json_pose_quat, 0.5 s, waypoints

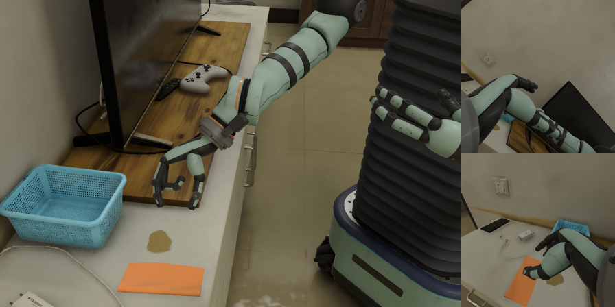R 655 -144 140, 46 48 -75, 72 -69 0, 24, tips 13 14 105, 13 65 105, 5 37 63. L 445 92 363, -32 -93 18, -94 29 -15, 81, tips 13 10 103, 18 -89 104, 3 -89 105. Camera 928 348 614, -51 -65 -56, -79 61 1
{"right": {"position": [0.655, -0.144, 0.140], "rotation": [0.140, -0.861, -0.366, -0.324], "gripper": 0.024, "thumb": [0.013, 0.014, 0.105], "index": [0.013, 0.065, 0.105], "middle": [0.005, 0.037, 0.063]}, "left": {"position": [0.445, 0.092, 0.363], "rotation": [0.589, 0.331, -0.548, 0.493], "gripper": 0.081, "thumb": [0.013, 0.010, 0.103], "index": [0.018, -0.089, 0.104], "middle": [0.003, -0.089, 0.105]}}

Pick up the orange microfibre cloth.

{"right": {"position": [0.655, -0.144, 0.087], "rotation": [0.140, -0.862, -0.365, -0.321], "index": [0.013, 0.066, 0.105]}, "left": {"position": [0.446, 0.091, 0.309]}}
